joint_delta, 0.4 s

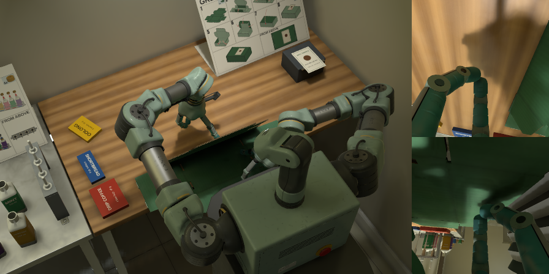R joints 67 50 -89 136 -121 58 87, 314 -52 823, -5 64 -77, -94 23 26, 74, tips 0 -118 122, 7 4 147, -7 4 147. L joints 102 9 -113 81 -114 89 -99, 573 40 870, 18 13 -97, -79 -57 -23, 70, tips 0 113 126, 7 -4 147, -7 -4 147. Torso joints 299. Base. Camera -477 393 2262, 56 -22 -80, -42 -91 -4

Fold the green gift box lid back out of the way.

R483506503474558470463497t500501502i499500500m500501500 L507485490539470506574502t500504496i500500500m500500500 B500500500
